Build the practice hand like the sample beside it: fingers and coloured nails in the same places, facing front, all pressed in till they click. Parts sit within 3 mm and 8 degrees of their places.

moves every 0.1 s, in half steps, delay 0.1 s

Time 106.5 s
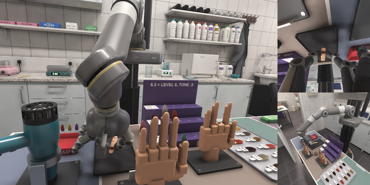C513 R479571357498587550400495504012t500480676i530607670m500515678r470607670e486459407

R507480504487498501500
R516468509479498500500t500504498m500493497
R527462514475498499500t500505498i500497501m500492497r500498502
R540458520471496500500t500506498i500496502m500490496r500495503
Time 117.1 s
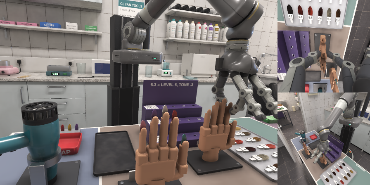C513 R572537366501600495525495403015t500480677i530625657m500518679r470624657e544411445

Rt500518491i500495505m500472486r500497502
Rt500529484i500493506m500456473r500493506
Rt500534481i500493506m500451467r500490508
R500500500i500492506m500451467r500492506
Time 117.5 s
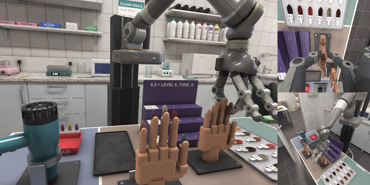C513 R572538366501600496525495403011t500483675i530619662m500517678r470616665e544412445

R500504500i500492506r500494504
R500508500i500492506r500497502
R500512500i500492505
R500518500i500492505
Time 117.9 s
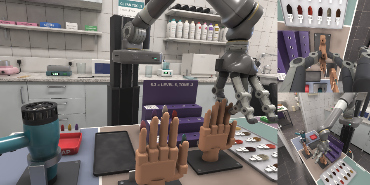C513 R572538366501600495525495403010t500483675i530610668m500517677r470605672e544412445

R500524500i500492505m500451468
R499528502i500492505r500503498
R500530500
R501530498
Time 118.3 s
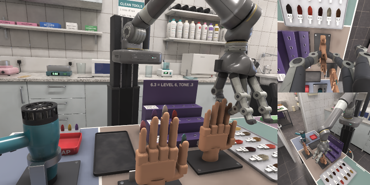C513 R572539366502600495525494403010t500483675i530601674m500516677r470605672e544412445

hold
R501530498
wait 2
R501526498
R501520498
R501512498
R501504498
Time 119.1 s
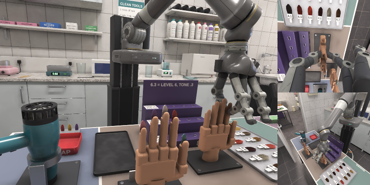C513 R572539366502600495525495403010t500483675i530599675m500516677r470606672e544412445

R501498498
R501494498
hold
hold
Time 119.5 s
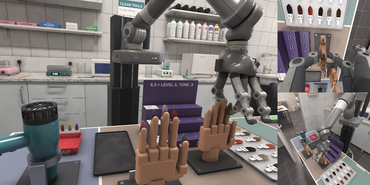C513 R572538366501600496525495403010t500482675i530599675m500516677r470606672e544412445

Rt500518492m500473487r500501499
R501498498t500501500m500499500r500501500
Rt500499500m500501500
R498498499t500498500m500503500r500502499
R492496498t500497499m500503499
R487492496t500494500i500507496m500506500r500506496
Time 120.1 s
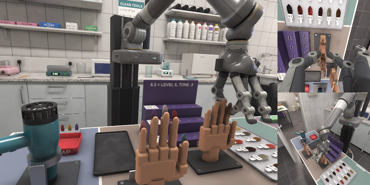C513 R572538366501600495525495403016t500479676i530599675m500518678r470606672e544412445

R480488496t500493500i500514491m500506501r500511492
R476486495i500514491m500505501r500509493
R478488496t500497500i500514490r500509493
R487492496i500513490r500509492
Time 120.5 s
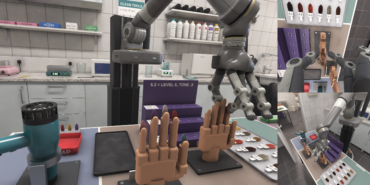C513 R567535365501600495525495403028t500472676i530612667m500524678r470615665e541409445

R492496498i500510492m500501500r500508493
Ri500507494r500506495
R500500500
hold
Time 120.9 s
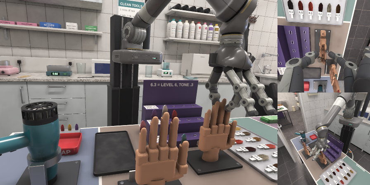C513 R566534364501600495525495403030t500472676i530623658m500525678r470624657e540409445

Rt500504500m500496500
Rt500505500m500495500
Rm500495500
Rt500505500m500495500
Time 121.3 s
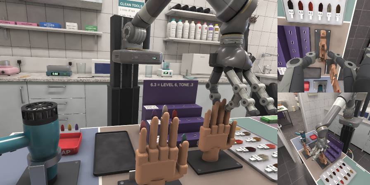C513 R566534364501600496525495403023t500475676i530624657m500522678r470625657e540409445

Rt500505500m500495500
Rm500495500
Rt500504500m500495500
Rt500506498i500499501m500490496
Rt500518492i500494505m500471486r500497503
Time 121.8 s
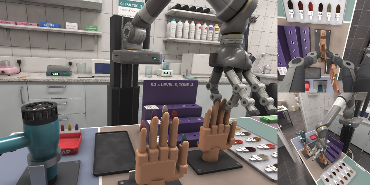C513 R566534364501600495525495403014t500480676i530624657m500517679r470625657e540409445

Rt500530484i500493506m500456472r500493506
Rt500533482i500492506m500453468r500492507
R500502500t500533482i500492506m500452468r500490508
R500506500t500532483i500492506r500492506
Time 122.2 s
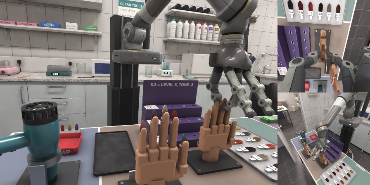C513 R566534364501600495525495403010t500482675i530616664m500516677r470616664e540409445

R500510500i500492505r500493505
R500516500i500492505r500495503
R500522500i500492505r500497502
R499528502i500492505r500496502
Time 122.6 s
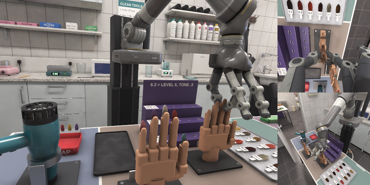C513 R566535364502600495525495403010t500482674i530606670m500516677r470608670e541409444

R499530502i500492505r500495503
R500530500
Ri500496502r500495503
hold
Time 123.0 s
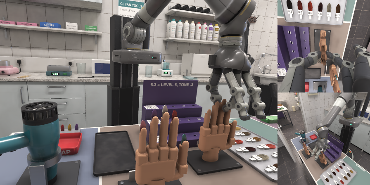C513 R566535365502600495525494403010t500482674i530599675m500515677r470603673e541409444

hold
R501526498i500498500
R501520498
R500512500i500498501
R500504500
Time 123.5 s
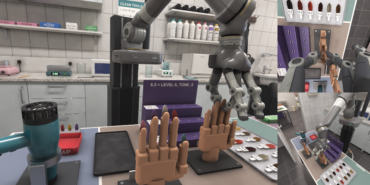C513 R566535365502600495525495403010t500482674i530596676m500515677r470601674e540409445

R501498498
R500494500
hold
hold
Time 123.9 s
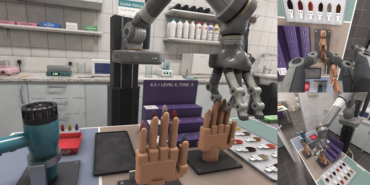C513 R566535364501600495525495403010t500481675i530595676m500515677r470601674e540409445

hold
hold
R500492500
R500490500
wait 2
R500492500t500521491m500469484
R498494499t500504499m500494498
Rt500499500m500501500
R496496499t500498500m500502500
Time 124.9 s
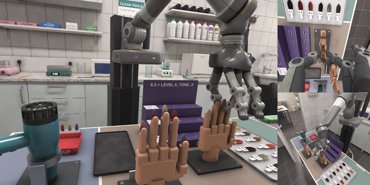C513 R566535364501600495525495403013t500480675i530595676m500516678r470601674e540409445

R492500500t500497499m500503499
R486504498t500495499i500505497m500507499r500504497
R480508496t500493500i500517491m500508500r500513492
R476508495t500495501i500517490m500506501r500518488
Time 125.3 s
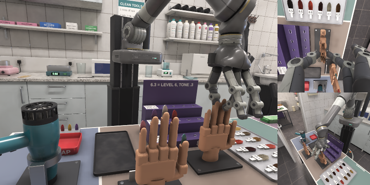C513 R564534364501600495525495403021t500476675i530597675m500521677r470602673e539408444

R480508496t500498501i500516490
R486504498i500512491r500508494
R492502500i500512490r500506495
Ri500509493r500505495
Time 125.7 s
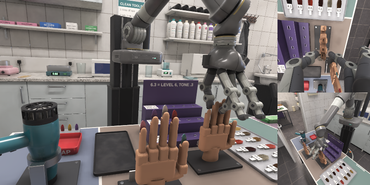C513 R560536363501600496525495403029t500472676i530617663m500525678r470619662e538408443

Ri500506495r500505496
Rr500504496
hold
Ri500501499r500505496
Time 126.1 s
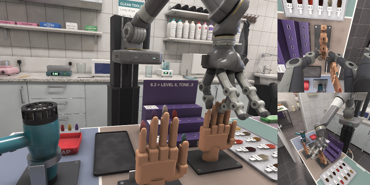C513 R560536363501600496525495403029t500472676i530623658m500525678r470621660e538408443

R500502500
R500504500i500503497
Rr500501499
hold
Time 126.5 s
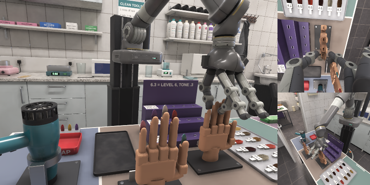C513 R560536363501600496525495403029t500472676i530623659m500525678r470625657e538409443

R500500500
hold
Rt500505500i500502498m500495500
hold
Rt500505500m500495500
Rt500505500i500503497m500495500
Rt500505500m500495500
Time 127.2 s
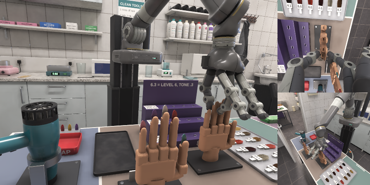C513 R560536363501600496525495403020t500477676i530621660m500520678r470625657e538409443

Rt500505500m500495500
Rt500501500m500499500
Rt500510496i500502498m500484493r500497502
Rt500522489i500499501m500465481r500494505
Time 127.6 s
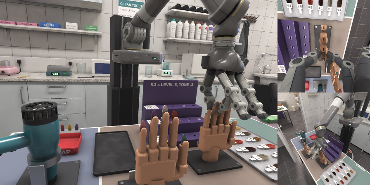C513 R560536363501600495525495403015t500480676i530621660m500518679r470625657e538409443

Rt500533481i500495504m500451467r500493506
Ri500493505m500453469r500492506
R500504500t500532483i500492506m500453469r500492506
R500508500i500492506r500492506
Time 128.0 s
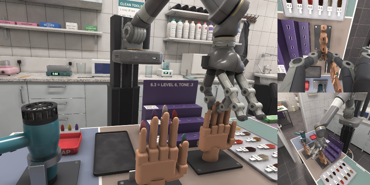C513 R560537363501600495525495403010t500483674i530614665m500516677r470616664e538409443

R500512500i500492505m500452469r500492505
R500518500i500494504r500492505
R500524500i500498501r500492505
R499528502i500496502r500492505
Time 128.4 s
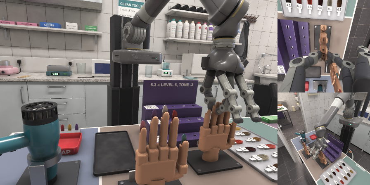C513 R560537363502600495525495403010t500483674i530606671m500516677r470607670e538409442

R500530500r500492505
R501530498
Ri500496502m500453470
hold
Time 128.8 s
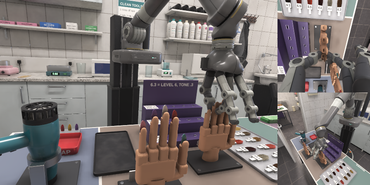C513 R560538363502600495525494403010t500483674i530603673m500516676r470599675e538409442

R501530498i500496502
hold
Ri500497501
R501524498
R501518498i500497501
R501510498
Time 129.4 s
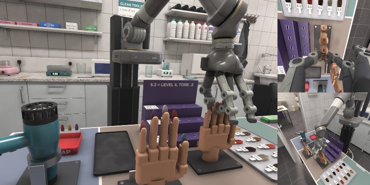C513 R560538363502600495525495403010t500483674i530597675m500516676r470598675e538409442

R501502498
R501496498
R501494498
hold
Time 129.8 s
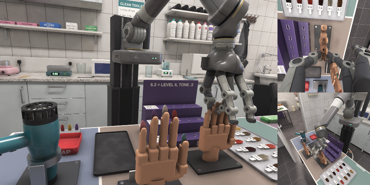C513 R560537363501600496525495403010t500482675i530596676m500515677r470598675e538409442

hold
Rt500520491m500469485
R499498498t500504499m500494498
R499500498t500499500m500501500
R496502499t500498500m500502500
R494506498t500497499m500503499
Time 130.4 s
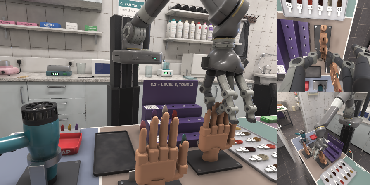C513 R560537363501600495525495403015t500479676i530596676m500517677r470598675e538409442

R492508498t500495500i500505497m500506500r500505497
R487512496t500493500i500516491m500507501r500515491
R482516497i500517490r500516490
R480518496i500516490r500516490
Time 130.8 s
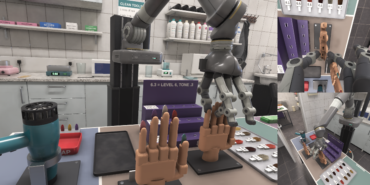C513 R557540362501600495525495403027t500473675i530608669m500524678r470609669e537410441

R483518495t500499500i500513491r500513490
R487514496i500510492m500501500r500510491
R492508500i500509493r500507494
R496504501
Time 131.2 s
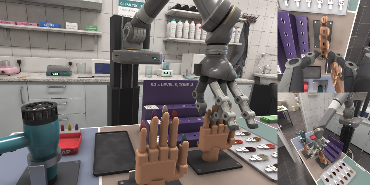C513 R554543361501600496525495403030t500472675i530621660m500525678r470622659e536411439

hold
Rr500501499
hold
Rt500503500m500496500
Rt500504500m500495500
hold
